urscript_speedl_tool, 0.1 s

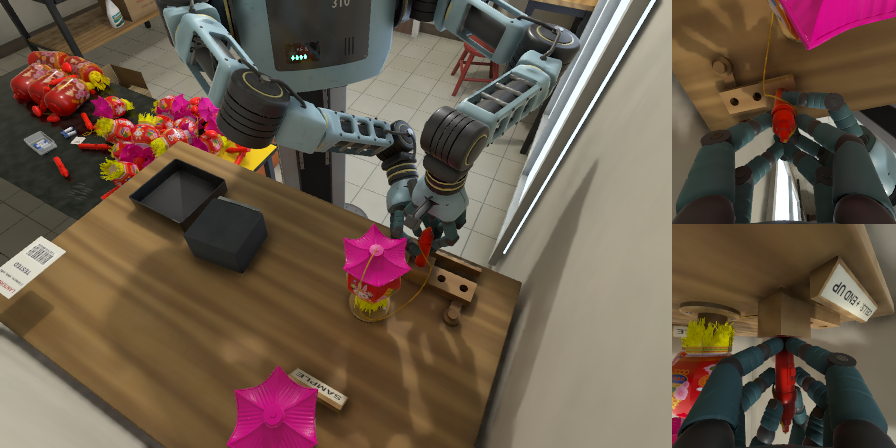R 155 592 414, 20 45 -87, 98 0 22, 1, tips 19 -8 130, 19 9 130, -19 15 131, -19 -14 130. L 170 543 422, 8 99 7, -73 0 68, 22, tips 19 19 131, 19 -19 131, -19 -6 132, -19 6 132. Base. Camera 1465, -1 78 63, 100 1 0

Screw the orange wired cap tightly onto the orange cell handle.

speedl(in_tool([0.000, 0.000, 0.000, 0.00, 0.00, 0.00]), a=5) # right
rq_move(255) # right
set_thumb([0.000, 0.000, 0.000]) # right
set_index([0.000, 0.000, 0.000]) # right
set_middle([0.000, 0.000, 0.000]) # right
set_ring([0.000, 0.000, 0.000]) # right
speedl(in_tool([-0.004, -0.016, 0.003, 0.08, 0.01, 0.79]), a=5) # left
rq_move(239) # left
set_thumb([0.000, 0.000, 0.000]) # left
set_index([0.000, 0.016, -0.011]) # left
set_middle([0.000, 0.011, -0.011]) # left
set_ring([0.000, -0.006, -0.011]) # left
set_base([0.000, 0.000, 0.00])
